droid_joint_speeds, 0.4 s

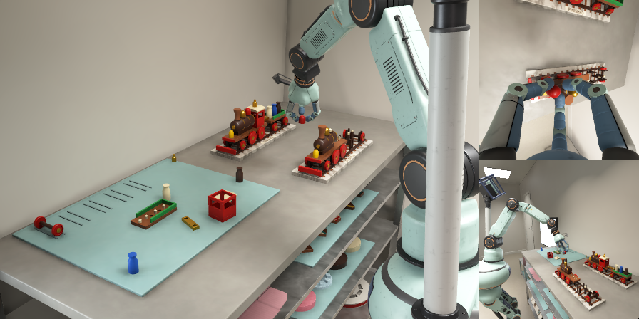R joints 34 24 95 -23 29 103, 476 -401 196, 23 -46 -86, -52 -80 29, 19, tips 0 -18 147, 13 7 145, -16 11 147. Torso joints 286. Base. Camera -183 981 683, 50 -78 -39, -84 -54 1

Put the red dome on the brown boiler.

[0.30, 0.14, -0.22, -0.14, 0.00, 0.28, 0.97, 0.000, 0.000, 0.000, 0.000, 0.000, 0.000, 0.000, 0.000, 0.000, 0.000, 0.000, 0.000, 0.000]
